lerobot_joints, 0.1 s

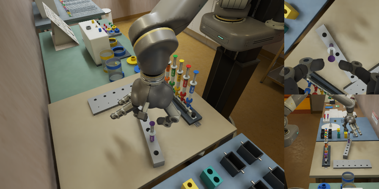R joints -48 48 -24 81 3 66 41, 602 341 165, 0 -1 -100, 76 -65 0, 30, tips 0 -28 158, 30 122 159, 0 25 160, -30 125 157. Torso joints 872. Base. Camera 727 634 599, -22 -68 -70, -94 34 -4
{"j1.pos": -48.0, "j2.pos": 47.6, "j3.pos": -24.3, "j4.pos": 81.2, "j5.pos": 3.3, "j6.pos": 65.8, "j7.pos": 41.3, "grip.pos": 20, "thumb_x.pos": 0.0, "thumb_y.pos": -27.9, "thumb_z.pos": 158.0, "index_x.pos": 30.3, "index_y.pos": 122.3, "index_z.pos": 159.1, "middle_x.pos": 0.0, "middle_y.pos": 25.4, "middle_z.pos": 159.9, "ring_x.pos": -30.3, "ring_y.pos": 124.5, "ring_z.pos": 157.1, "t1.pos": 872.3, "forward.pos": 0.0, "left.pos": 0.0, "turn_left.pos": 0.0}

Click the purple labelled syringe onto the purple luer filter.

{"j1.pos": -47.8, "j2.pos": 47.9, "j3.pos": -24.2, "j4.pos": 81.1, "j5.pos": 3.5, "j6.pos": 65.5, "j7.pos": 41.1, "grip.pos": 20, "thumb_x.pos": 0.0, "thumb_y.pos": -27.9, "thumb_z.pos": 157.8, "index_x.pos": 30.3, "index_y.pos": 125.2, "index_z.pos": 156.3, "middle_x.pos": 0.0, "middle_y.pos": 25.7, "middle_z.pos": 159.7, "ring_x.pos": -30.3, "ring_y.pos": 123.9, "ring_z.pos": 157.6, "t1.pos": 872.2, "forward.pos": 0.1, "left.pos": 0.0, "turn_left.pos": 0.0}
